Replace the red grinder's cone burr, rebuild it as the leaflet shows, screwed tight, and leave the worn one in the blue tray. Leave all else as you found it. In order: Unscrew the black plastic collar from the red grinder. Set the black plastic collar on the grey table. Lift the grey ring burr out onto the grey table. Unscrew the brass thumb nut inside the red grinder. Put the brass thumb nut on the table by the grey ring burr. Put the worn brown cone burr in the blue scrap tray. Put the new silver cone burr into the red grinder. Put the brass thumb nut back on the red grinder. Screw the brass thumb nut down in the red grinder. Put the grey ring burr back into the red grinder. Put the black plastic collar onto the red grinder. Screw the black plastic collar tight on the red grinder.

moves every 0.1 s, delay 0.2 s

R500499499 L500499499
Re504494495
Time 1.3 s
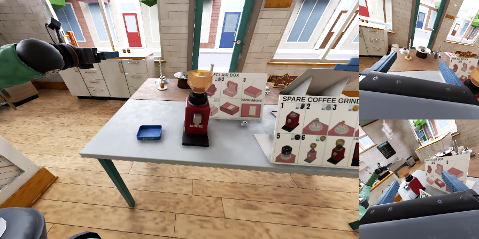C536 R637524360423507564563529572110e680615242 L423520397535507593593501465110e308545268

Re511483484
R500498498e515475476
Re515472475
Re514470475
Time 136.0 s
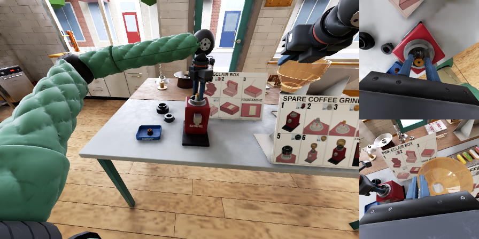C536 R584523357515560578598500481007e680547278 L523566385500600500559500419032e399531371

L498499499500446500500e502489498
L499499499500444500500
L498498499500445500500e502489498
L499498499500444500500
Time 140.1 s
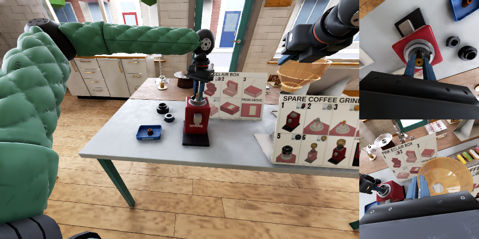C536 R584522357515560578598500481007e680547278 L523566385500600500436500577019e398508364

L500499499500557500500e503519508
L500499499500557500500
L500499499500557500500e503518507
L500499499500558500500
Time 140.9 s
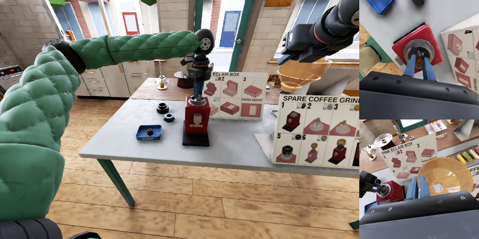C536 R584522357515560578598500481007e680547278 L523566385500600500579500561019e398520368

L500499498500539500500
L500499498500530500500
L499499499500527499500e503508503
L499499499500521499500
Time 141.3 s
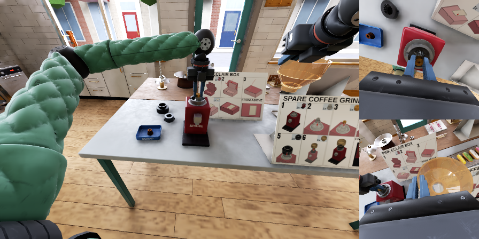C536 R584522357515560578598500481007e680547278 L523566385500600500600500498020e398525370

L499499499500512500500
hold
hold
L500499499500501499515
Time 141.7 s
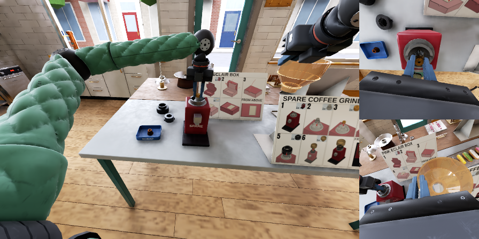C536 R584523357515560578598500481007e680547278 L523566385500600500596500471021e398527370

hold
hold
hold
L498498499
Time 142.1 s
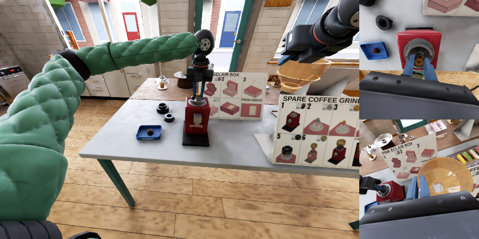C536 R584523357515560578598500481007e680547278 L523566385500600500595500470035e398527370

L498492499
L497485500501500500540
L491479503504500498540
L483479507508499496528
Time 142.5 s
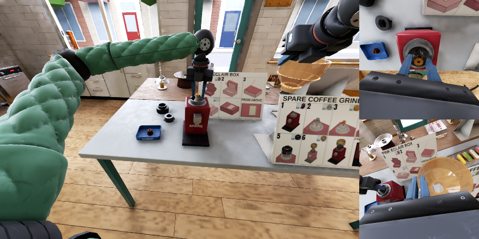C536 R584523357515560578598500481007e680547278 L523565385501600500595500470035e398527370

L468485513511499495500e466499486
L456493518513499495500
L450497521514499494500
L450499521514499494500
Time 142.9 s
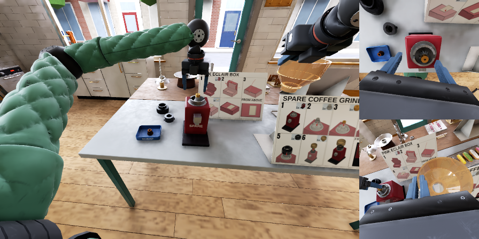C536 R584522357515560578598500481007e680547278 L516558388505599510595498470084e390524366

L451505521515499494500e449519474
L454512520516499494500e451520472
L461521517517498494500
L470529514517498495500
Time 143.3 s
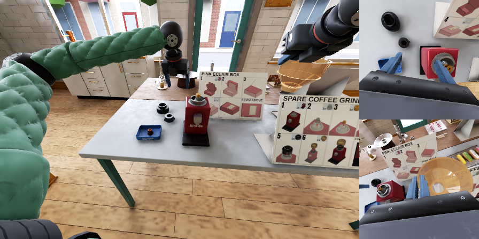C536 R584522357515560578598500481007e680547278 L497559398513595529596496471084e368530356

L480540511517498497500
L489545507517498497500
L496549504516498497500
L499549502515499498500e493526497
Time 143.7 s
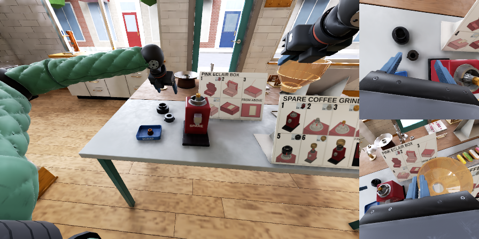C536 R585522358515560578598500481007e681547278 L484571404518584551596496473084e353540346

L501549501515499498500
L501545501514499498500
L500537501511499498500
L500524500508499499500
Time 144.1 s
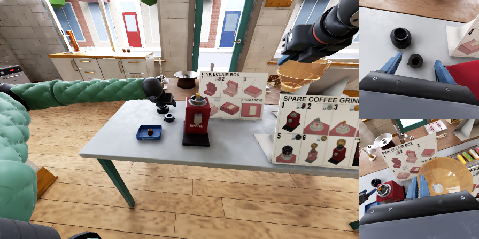C536 R585522358515560578598500481007e681547278 L483591406519570569597499474084e349550344

L500512500505499499500
hold
hold
hold
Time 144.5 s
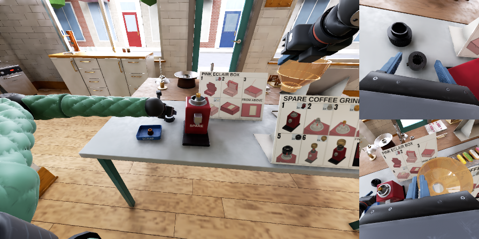C536 R585522358515560578598500481007e681547278 L483603406520561577597500475084e348559344

L500499499
hold
hold
L501499499
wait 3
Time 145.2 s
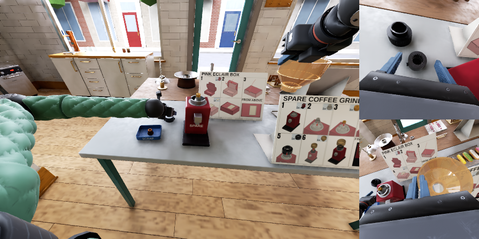C536 R585522358515560578598500481007e681547278 L483603407520561577597500475084e348559344

L501505505500500500490
L503511511
L504516513
L503516510
L501514506
